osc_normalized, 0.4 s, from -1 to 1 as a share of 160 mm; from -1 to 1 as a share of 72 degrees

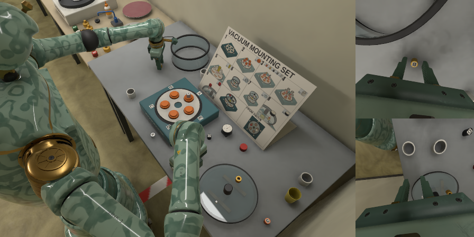R 383 -318 111, 1 0 -100, 99 14 1, 30. L 613 269 20, 1 -1 -100, -69 -72 0, 40. Base. Camera 209 -588 842, 28 51 -81, 83 -55 -6

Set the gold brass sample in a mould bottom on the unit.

[0.000, 0.000, 0.000, 0.000, 0.000, 0.000, 0.46, -0.002, -0.001, 0.002, 0.000, 0.000, 0.000, 1.00, 0.000, 0.000, 0.000]
